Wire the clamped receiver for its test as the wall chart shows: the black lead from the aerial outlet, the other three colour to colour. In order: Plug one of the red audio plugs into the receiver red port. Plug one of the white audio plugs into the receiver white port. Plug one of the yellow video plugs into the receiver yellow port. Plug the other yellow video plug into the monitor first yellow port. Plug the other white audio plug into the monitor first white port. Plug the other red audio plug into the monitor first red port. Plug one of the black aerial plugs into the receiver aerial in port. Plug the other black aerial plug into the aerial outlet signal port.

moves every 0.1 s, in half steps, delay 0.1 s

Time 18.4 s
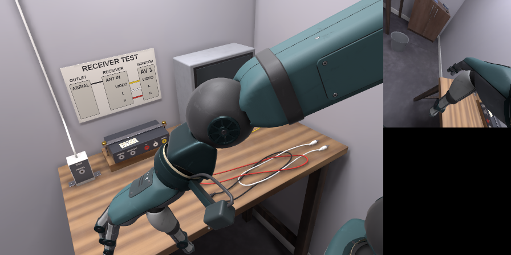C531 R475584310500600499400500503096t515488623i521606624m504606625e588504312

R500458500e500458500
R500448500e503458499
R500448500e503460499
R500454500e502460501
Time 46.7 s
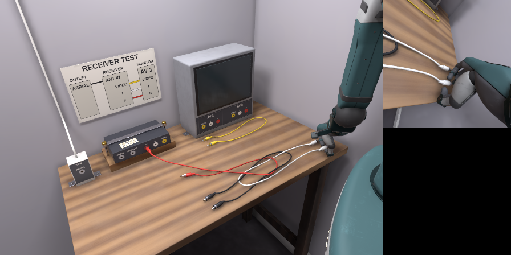C531 R603642434514599499508500600015t517526607i518568607m506543574e592504386

hold
Rt500505500i500495501
Ri500495500
R498502499i500495500
Ri500495500
Rt500501500i500495500
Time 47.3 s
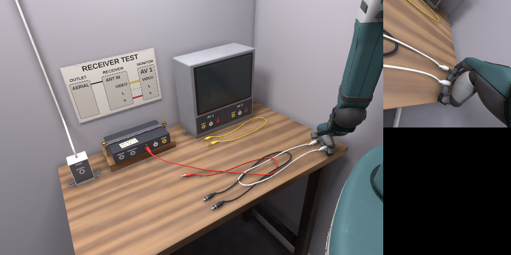C531 R603642434514599499508499600008t517530607i518564608m506543574e592504386

Rt500502500i500495500
Rt500503500i500495500
Rt500503500i500495501
Rt500500499i500499500
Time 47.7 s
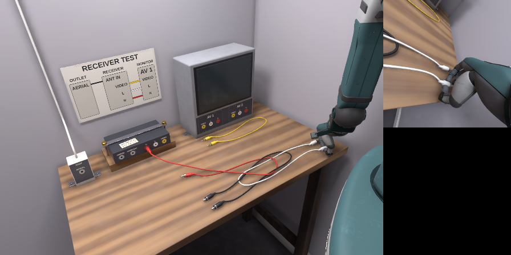C531 R602642434514599499508499600004t517532607i518559608m506543574e591504386

Rt501501498i501499498m500500497
hold
Rt501504499i501497499m501500497
Ri500497500m501500497
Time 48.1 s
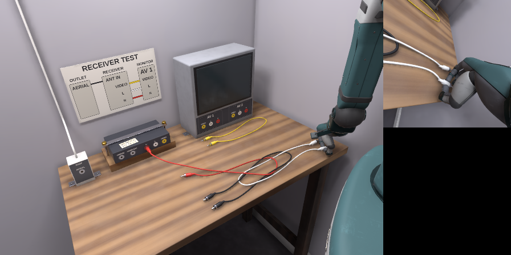C531 R602642434514599499508500600003t518533606i519558607m506543572e591504386

Rm500500497
Ri500497499m500500497
Rm500500497
R502498501t500507496i501492496m500501498
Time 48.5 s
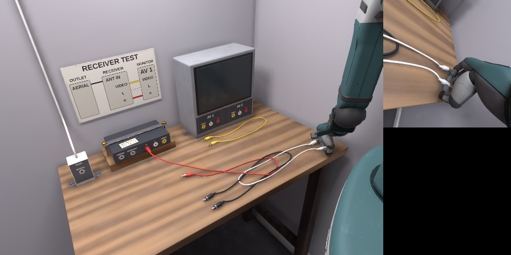C531 R602642434514599499508499600002t518534606i519557607m506543568e591504386

R502494501t501514493i502487493
R500484500t502518490i504483490m500501498
R498468499498498499500i503484489m500501498
R492458502493486492500t502517491i501483488m500501498
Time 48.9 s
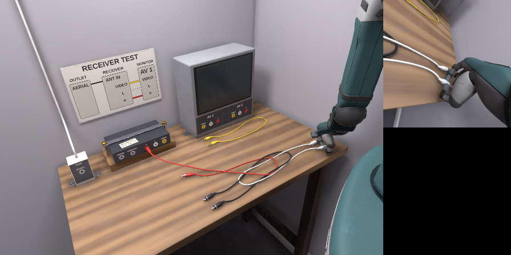C531 R602641434514599499508500600000t518536605i521556608m506544566e591502386

R484456507487466483500t502515492i503484489m500500498
R475464511479448472500t501511495i502487492m500500498
R470474513474430465500t501506498i502491495
R464482514471418463500
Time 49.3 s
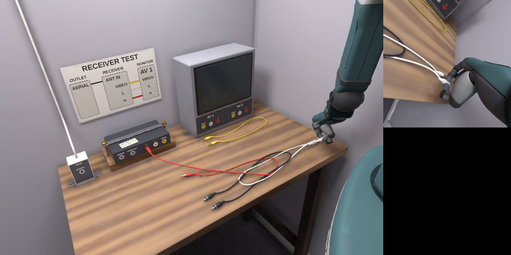C531 R600632435527596495486509599000t518536605i520556608m507545563e587495382

R462488511471414463500t501509496i499489493
R462494511473414466500t502511494i500488492
R465498510475412467500t502513493i501486491
R466502508476412470500t502515492i504485490
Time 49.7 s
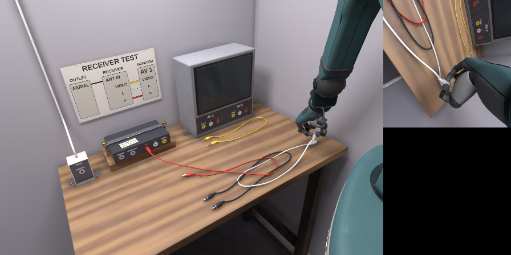C531 R594629438554584502438538568000t518536606i518556608m507545562e581493382

R466502508476412473500t502516491i504483488
R468500507477410475500t502517491
R470500508478412478500
R473502508479412481500
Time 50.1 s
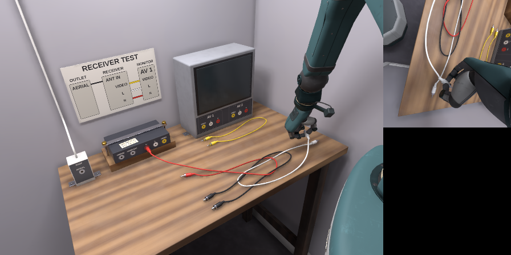C531 R587629441561574528421561510000t518536605i519556608m507545562e575494383

R474506508477412484500
R474512508477412487500
R475516511480414491500
R473518510482424495500
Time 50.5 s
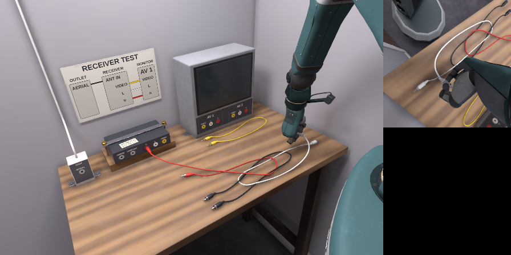C531 R580630443543574551442566452000t518536605i519556608m507545562e572497385

R473522508486438497500
R469524506491456500500
R464524503496474500500t501514493
R468522500498488499500t501510495i503487491
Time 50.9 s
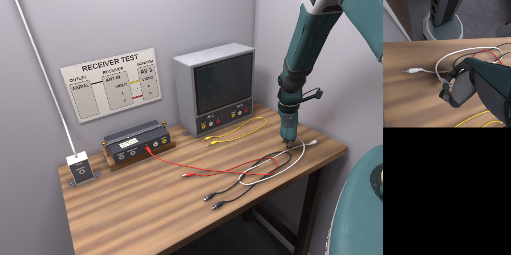C531 R574634445521579557472561426000t518536605i519556608m507545562e569503388

R477516501500494500500t500506498i502491494m500501499
R487508502
R496502500t501508496i502491495m500500501
Rm500499501
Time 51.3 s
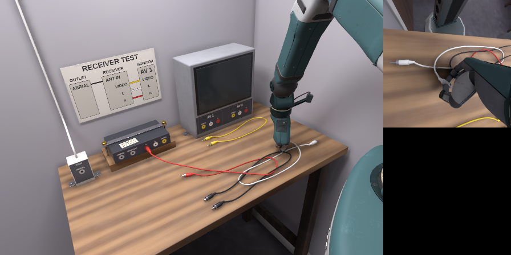C531 R568638446516580558479560423000t518535606i519556608m506546562e566506390

hold
hold
hold
Rt500507497i501493496m500500501
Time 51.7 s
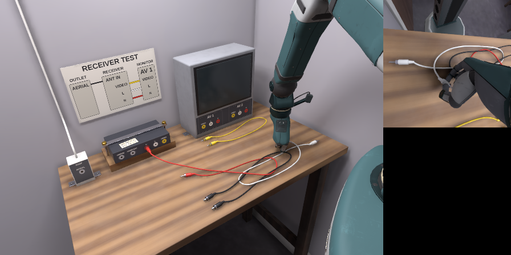C531 R568638446516580558479560423000t518535606i519556608m507545563e566506390

Rt500501500i500500498m500499505
Rt499495502i499507500m500498508
Rt499493500i498509500m500500506
R500502500t499493500i498510500m500500506
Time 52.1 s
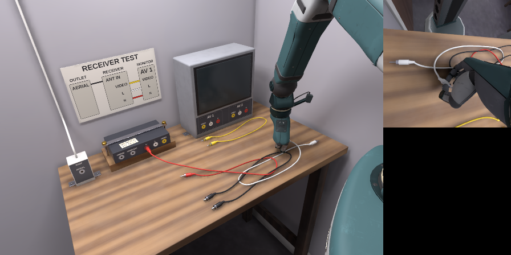C531 R568638446516580558479560423002t518534607i519558607m507544567e566505390

Ri498509501m500500505
Rt500499500i498509502m500500502
Rm500500502
R498504496i498509503
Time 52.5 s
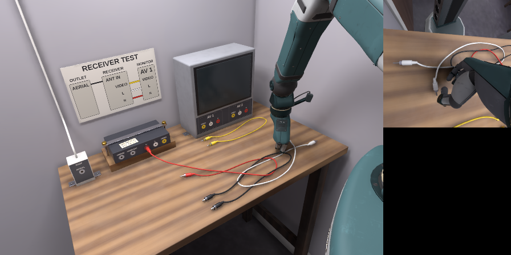C531 R568638446516580558479560423011t517527607i518563606m507543574e566505390

R498504492
R495500484i498509503
R494490478500498500500
R494476478503502499500
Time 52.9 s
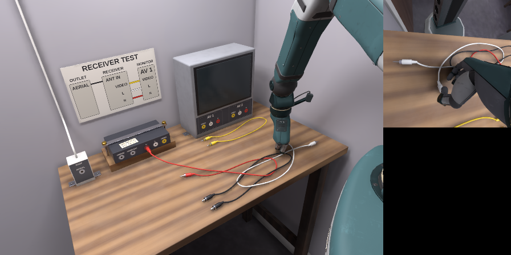C531 R567638444516580558479560423012t518528607i517566607m507543575e565504389

R496460482506514501500i500501500
R499458486511536501500i501495499
R500474491514560503500i501494499
R500490496518580508500
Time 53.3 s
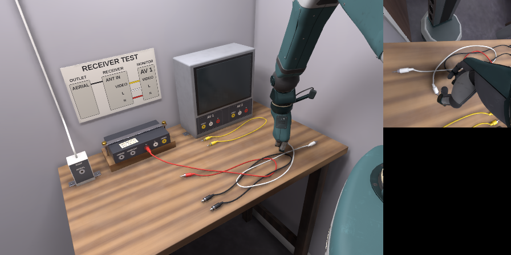C531 R567630440523578559469563429015t517528606i517571609m507543575e565497385

R503498499520592514500i500498499
R504500500522596517500
R507502499522598522500
R506502501522598526500
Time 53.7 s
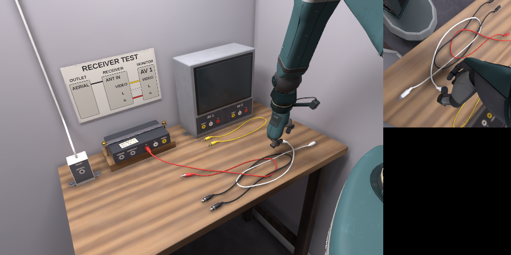C531 R569629439551573545430566472012t517528607i517566608m507543575e565494383

R508500502522598531500
R509500500521598535500
R512500500522598538500
R512500500524596543500
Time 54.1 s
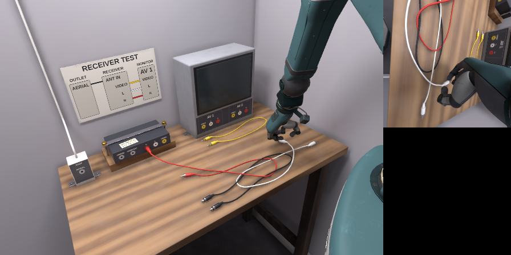C531 R571629439558579520420551532012t517528606i517566608m507543575e568493383

R514498499524594546500
R517498498522594550500
R518500496525592553500
R519502495526588556500
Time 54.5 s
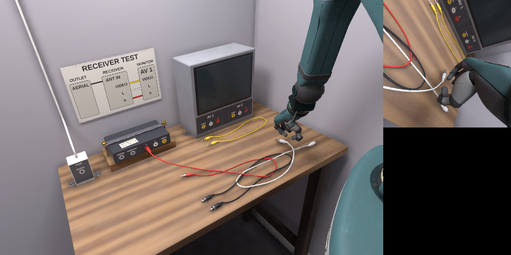C531 R573630438531595499460514591012t517528606i517566608m507543575e572492382

R521502491526586559500
R520504489529584562500
R520506489530580565500
R519508488530574565500
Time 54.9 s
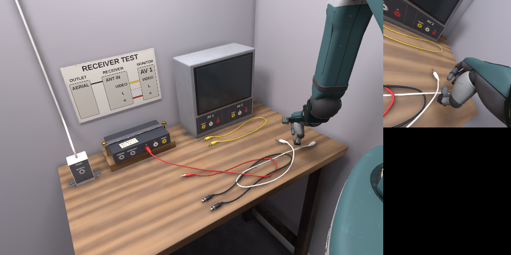C531 R576630437489599512523491597012t517528606i517566608m507543575e577495384

R519508488530568565500
R515508490526554556500
R511506493520536541500
R505504496511522525500
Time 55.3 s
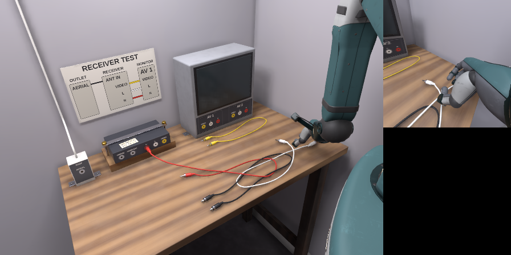C531 R578631436462583541567494574012t517528606i517566608m507543575e581504388

hold
hold
hold
R494502510500498500500
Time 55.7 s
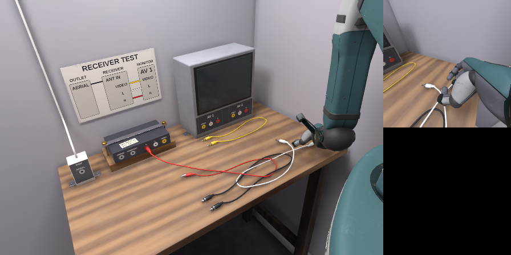C531 R579631435456573552576500564012t517528606i517566608m507543575e582506390

R484506523500496500500
R470508541500492500500
R462512550501490498500
R464520546501490498500
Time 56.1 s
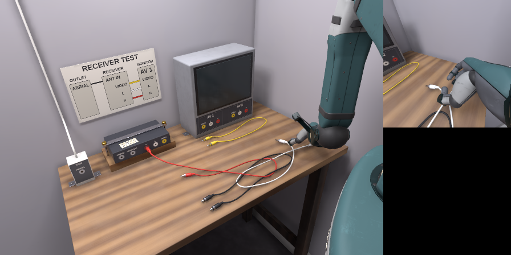C531 R576632439455573551575500566012t517528606i517566608m507543575e579508390

R474528538500494500500
R485536522
R495536509500498500500
R499528502
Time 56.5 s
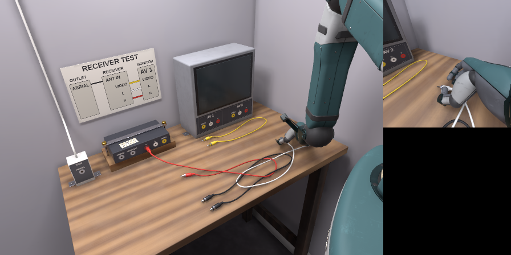C531 R569638448452573548571500571012t517528606i517566608m507543575e576514393

R500516500
hold
R501502498
hold
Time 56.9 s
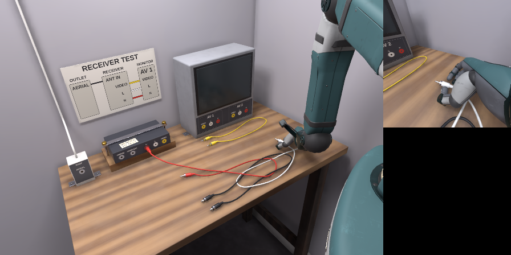C531 R569642449452573548571500571012t518528606i517566608m507543575e576518394

hold
hold
Rm499500499
hold
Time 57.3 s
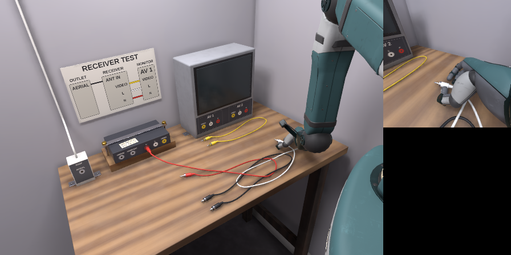C531 R569642449452573548571500571012t518528606i517566607m507543575e576518394

Rt499499500
Rt500504500i501495501
Rm500500501
Rt500504500
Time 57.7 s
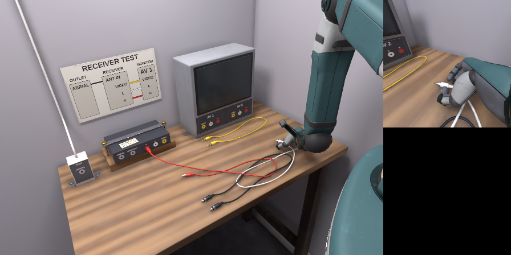C531 R569642448452573548571500571011t518528606i518566608m506543574e576518394

Ri500494500
Rt499502500
Rt499500500i500494500
Rt500497500i501494500
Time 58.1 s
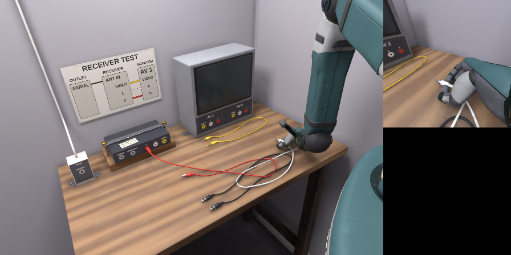C531 R569642448452573548571500571005t518532607i518560608m506543574e576518394

Ri501494500
Rt500502499i500499498m500500499
Rt500506498i500499498m501500497
hold
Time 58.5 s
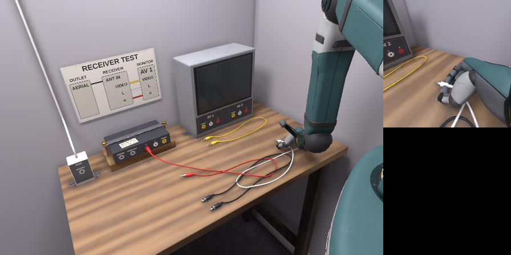C531 R569642448452573548571500571004t518530606i519554608m506543574e576518394

Rt500503499m500500497
Rm500500497
Rm500500497
Rm500500497
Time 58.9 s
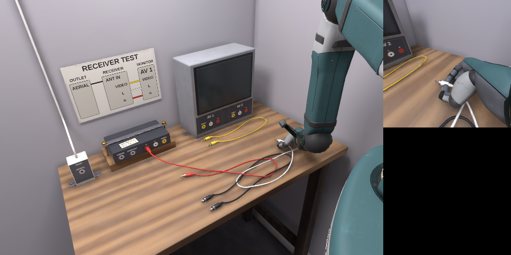C531 R569642448452573548571500571001t518534606i519556608m506543570e576518394

Rt500503498i501496498m500500499
Rt500506497i501493497m500501498
Rt500508496i501492495m500501498
R500496500m500500497
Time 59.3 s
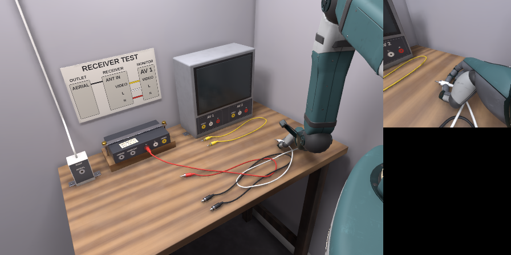C531 R569642448452573548571500571001t518534606i519556608m507544567e576518394

R500486500t501508496i502491495m500500497
R500468500
R494454499499500502500m500501498
R480446495499500506500
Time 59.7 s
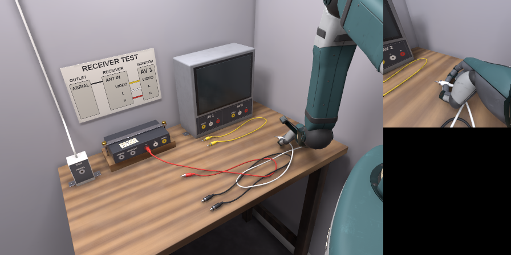C531 R569637448452573548571500571001t518534606i519556608m507544564e576515393

R456452493496498511500
R426470488490498517500
R401486483486498524500
R385496480484498528500
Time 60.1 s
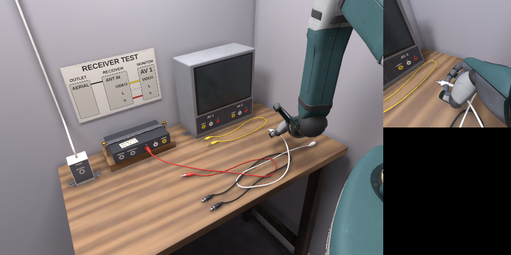C531 R557629446444570544570511571001t518534606i519556608m507545563e570505389

R378500479481498529500t501509496i501490495
R377500478479498525500
R376500475477500524500t501511494i502488493
R375500477478500522500t502513493i503487492
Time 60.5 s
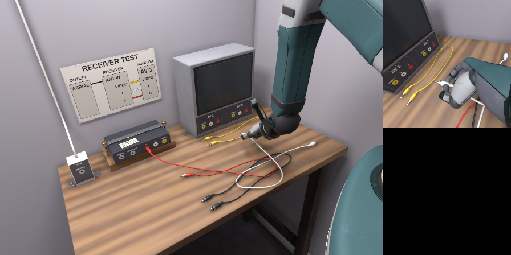C531 R532629442431563535565534568001t518534606i519555608m507545563e556502386

R375500477477502519500t502515492i503485490
R375498477476502518500t503517490i503483488
R376498475477504517500t503519489i504482487
R376500475476504514500
